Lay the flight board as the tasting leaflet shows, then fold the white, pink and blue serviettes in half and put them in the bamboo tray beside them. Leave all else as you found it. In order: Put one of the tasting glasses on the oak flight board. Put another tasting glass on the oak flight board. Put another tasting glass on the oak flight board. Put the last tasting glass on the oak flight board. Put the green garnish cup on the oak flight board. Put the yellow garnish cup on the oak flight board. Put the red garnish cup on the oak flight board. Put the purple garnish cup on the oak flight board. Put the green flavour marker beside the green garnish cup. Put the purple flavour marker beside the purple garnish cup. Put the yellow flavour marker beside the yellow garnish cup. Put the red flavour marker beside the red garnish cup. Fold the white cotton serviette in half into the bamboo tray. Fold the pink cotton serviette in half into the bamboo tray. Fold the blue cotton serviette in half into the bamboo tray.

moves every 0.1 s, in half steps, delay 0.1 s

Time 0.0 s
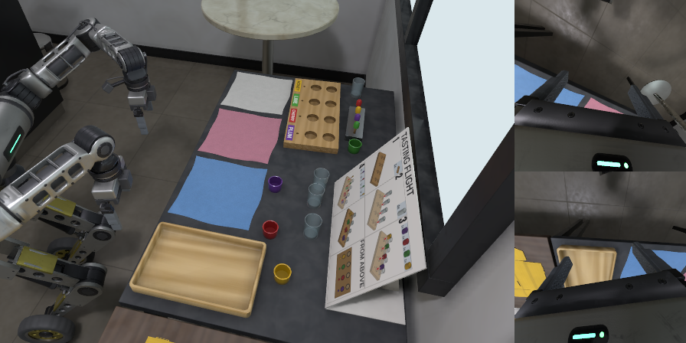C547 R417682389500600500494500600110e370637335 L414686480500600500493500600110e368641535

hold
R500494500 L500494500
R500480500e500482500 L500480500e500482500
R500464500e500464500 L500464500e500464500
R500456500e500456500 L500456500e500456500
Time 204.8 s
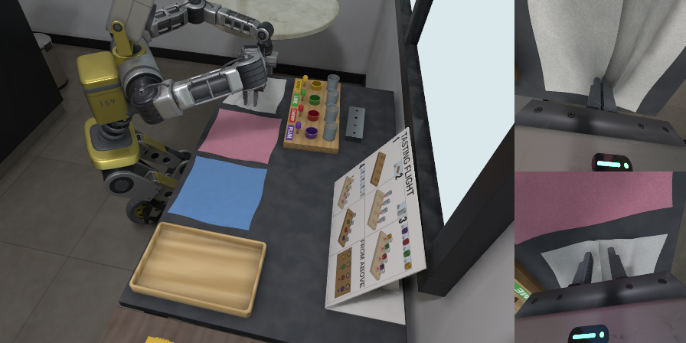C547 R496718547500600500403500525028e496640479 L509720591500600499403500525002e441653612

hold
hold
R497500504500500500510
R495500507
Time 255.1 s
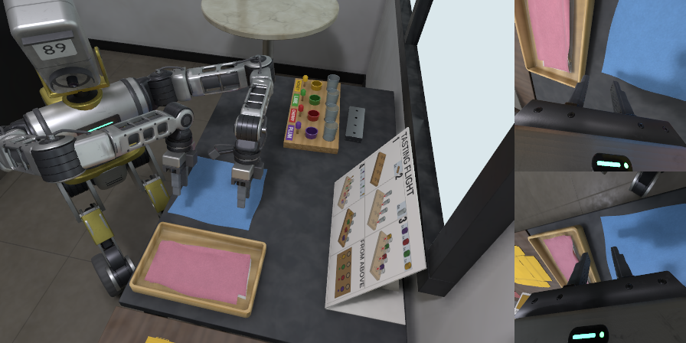C547 R447695418493596473523528593045e399632383 L492695407494596473523528593045e503648493

R507508568523502494505 L507508566521502495506
R507508568521502493500 L507508566523502494500
R507512566521500495500 L508512564523500494500
R507522558519500497500 L507522558519500495500
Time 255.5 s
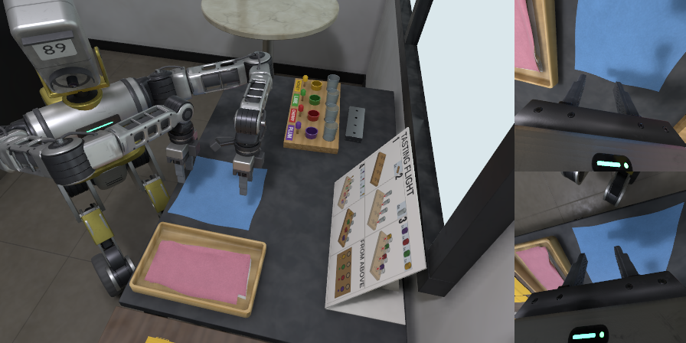C547 R449698435498600492524509597050e403637386 L494698424498600492524509597051e503649500

R506528548515500496500 L506530548515500496500
R507528534509500495500 L505528533510500500500
R505520519505500497503 L505518519506500499500
R501510508 L503510509
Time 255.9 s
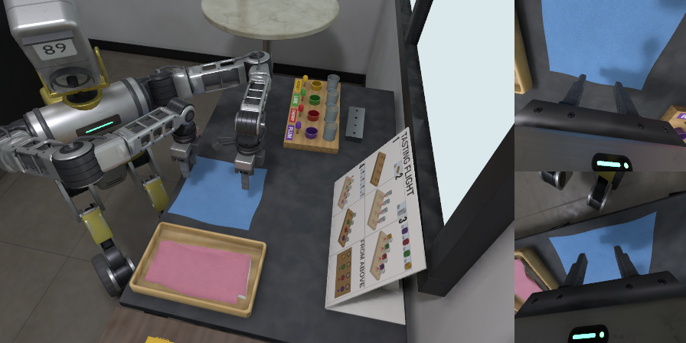C547 R451703443500600499525501597053e405641388 L495703432500600500525500597051e502651503

R500504502502500500500
hold
hold
hold
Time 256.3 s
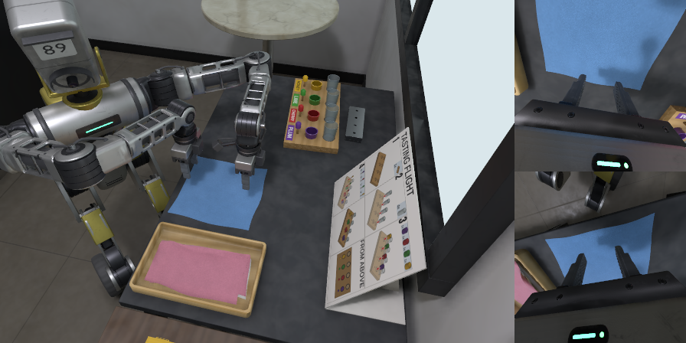C547 R451704443500600500525500597053e405641387 L495704432500600500525500597051e502651504

hold
R500508500 L500508498
R502518498 L500520498
R502530498500502500500 L500530498500502500500
R502536500 L501536496
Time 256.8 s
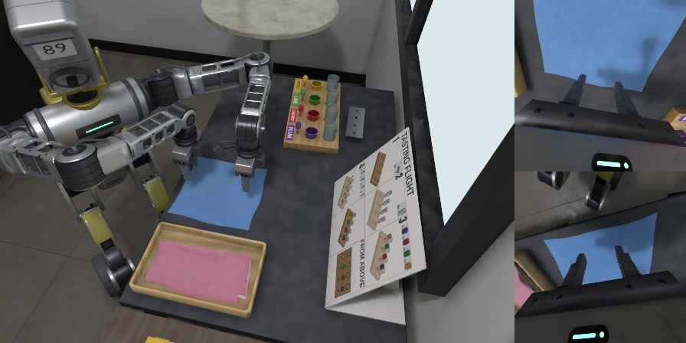C547 R451706443500600500525500597053e405642387 L495706432500600500525500597051e502652503

R500540500 L501538496
R500538498500502500500 L503538496500502500500e501500494
R502534498 L500536498e501500494
R502530500 L500530498
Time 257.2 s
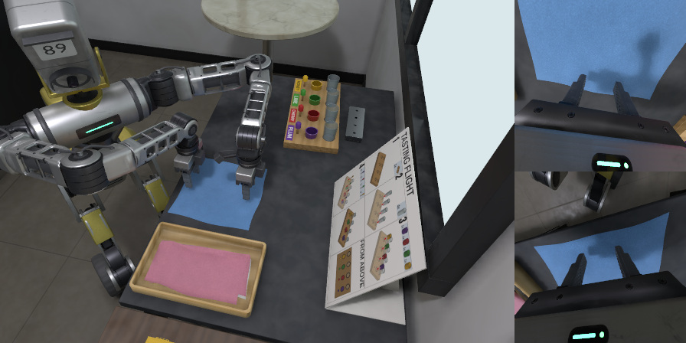C547 R451716443500600500526500596053e407647387 L495716431500600500526500596051e503653502

R500522502 L500522500
R500514500 L500512500
R500510498 L500508500
R500508500 L500510500
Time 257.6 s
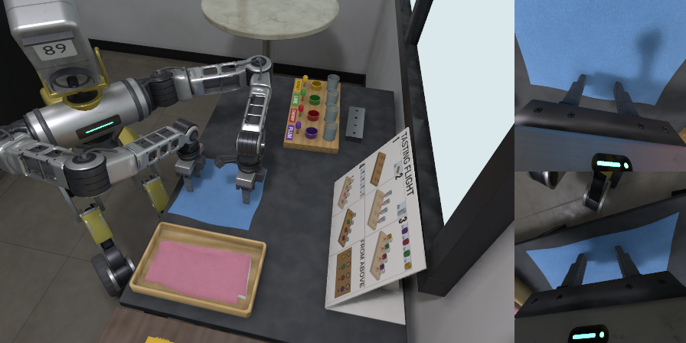C547 R451720443500600500526500596053e407649388 L495719431500600500526500596051e503654502

R500506500500500500497
hold
hold
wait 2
R500506500500500500496 L500504500500500500497
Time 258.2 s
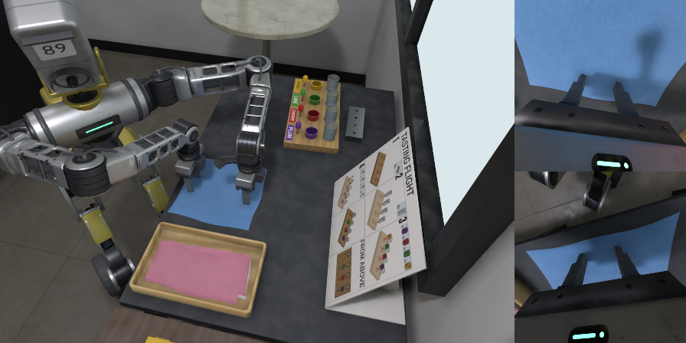C547 R451720443500600500526500596051e407649388 L495720431500600500526500596051e503654502

hold
L500504502500500500497
hold
R500506500500500500494 L500504500500500500497
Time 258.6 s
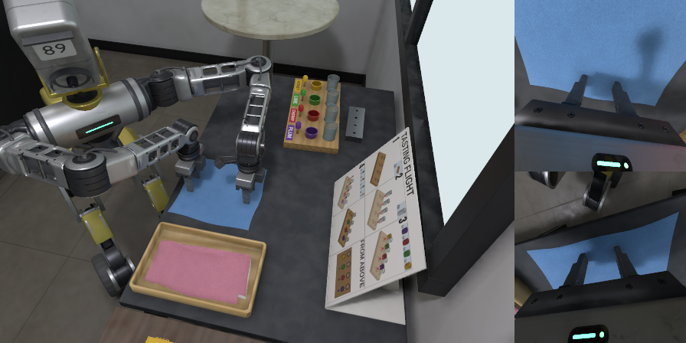C547 R451720443500600500526500596048e407649388 L495720431501600500526500596046e503654502

hold
L500504500500500502497
hold
R500506500500500500494 L500504500500500500497
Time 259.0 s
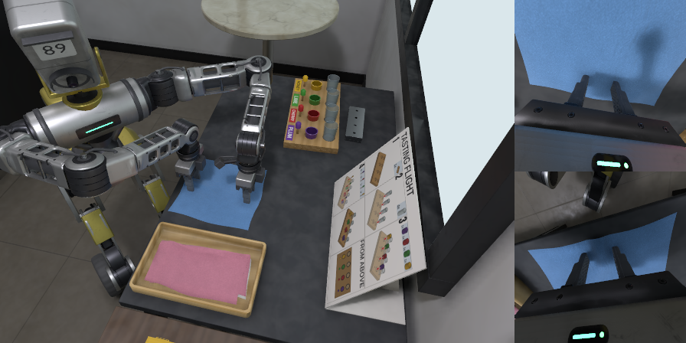C547 R451720443500600500526500596044e407649388 L495720431500600500526500596041e503654502

hold
L500504500500500500497
hold
R500506500500500500494 L500506500500500500496
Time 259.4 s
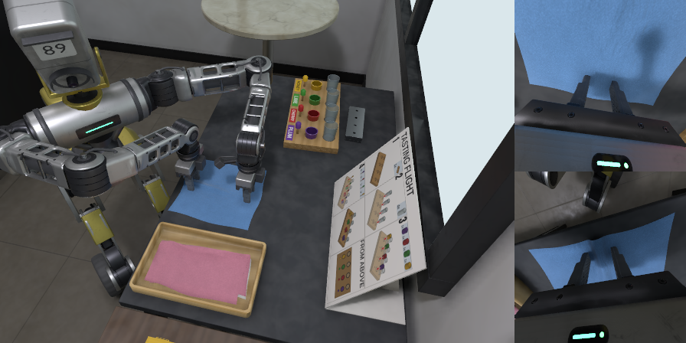C547 R451720443500600500526500596039e407649388 L495720431500600500526500596037e503654502

hold
hold
hold
R500506500500498500495 L500506500500500502495
hold
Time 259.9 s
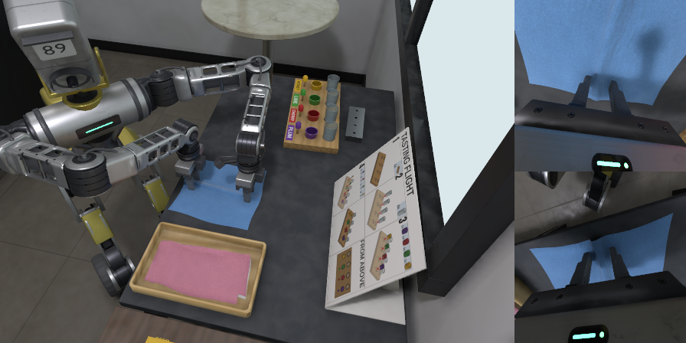C547 R451720443500600500527500596034e407649388 L495720431501600500526500596033e503654502

hold
hold
R500506500500500500494 L500506500500500500494
hold
